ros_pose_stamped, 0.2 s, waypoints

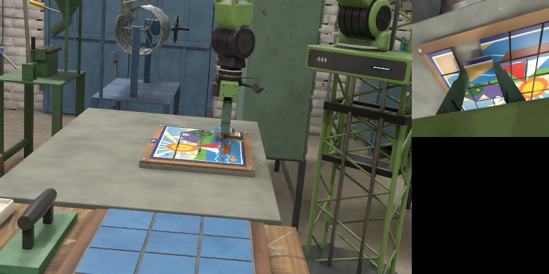R 637 -84 36, 1 0 -100, 77 64 1, 54. Base. Camera 1869 878 391, -75 -62 -24, -65 75 8
pose: {position: {x: 0.6366, y: -0.0838, z: 0.0360}, orientation: {x: 0.426, y: 0.905, z: 0.001, w: 0.005}}
gripper: {position: 0.0538}
base: {forward: 0.0000, left: 0.0000, turn_left: 0.000}

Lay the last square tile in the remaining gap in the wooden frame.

pose: {position: {x: 0.6105, y: -0.0762, z: 0.0305}, orientation: {x: 0.431, y: 0.903, z: 0.001, w: -0.002}}
gripper: {position: 0.0430}
base: {forward: 0.0001, left: 0.0000, turn_left: 0.000}
